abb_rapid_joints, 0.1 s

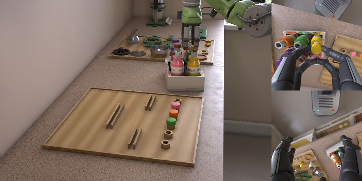R joints -8 -54 89 83 105 165 23, 356 -157 219, 0 0 -100, 0 100 0, 126, tips 18 -74 147, 18 74 147, -18 74 147, -18 -74 147. L joints -16 -2 48 68 116 153 76, 498 76 160, 0 -1 -100, -56 83 -1, 20, tips 19 18 145, 18 -19 145, -18 -4 139, -18 5 140. Torso joints 787. Base. Camera -124 1316 591, 52 -75 -40, -82 -57 0
T_ROB_R: MoveAbsJ [-8.5,-53.7,89.4,82.7,104.8,164.9,23.3], vmax, fine, tool0;
T_ROB_R: g_MoveTo 126.1;
T_ROB_R: Set_thumb [18.4,-73.8,146.7];
T_ROB_R: Set_index [18.4,73.6,146.7];
T_ROB_R: Set_middle [-18.4,73.6,146.7];
T_ROB_R: Set_ring [-18.4,-73.6,146.7];
T_ROB_L: MoveAbsJ [-15.9,-1.8,48.5,68.2,116.1,153.3,76.0], vmax, fine, tool0;
T_ROB_L: g_MoveTo 20.4;
T_ROB_L: Set_thumb [18.8,17.6,144.6];
T_ROB_L: Set_index [18.4,-18.8,145.2];
T_ROB_L: Set_middle [-18.4,-3.6,139.4];
T_ROB_L: Set_ring [-18.4,5.1,140.1];
Set_torso [787.4];
Set_base [0.0,0.0,0.0];

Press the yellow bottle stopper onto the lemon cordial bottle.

T_ROB_R: MoveAbsJ [-8.5,-53.9,89.7,82.6,104.7,165.0,23.3], vmax, fine, tool0;
T_ROB_L: MoveAbsJ [-15.9,-2.0,47.0,68.8,118.6,150.3,78.5], vmax, fine, tool0;
T_ROB_L: g_MoveTo 5.6;
T_ROB_L: Set_thumb [18.7,-24.4,115.6];
T_ROB_L: Set_index [17.4,38.2,95.2];
T_ROB_L: Set_middle [-18.4,35.4,104.3];
T_ROB_L: Set_ring [-18.4,-36.0,103.1];
Set_torso [786.5];
Set_base [0.0,0.1,0.0];
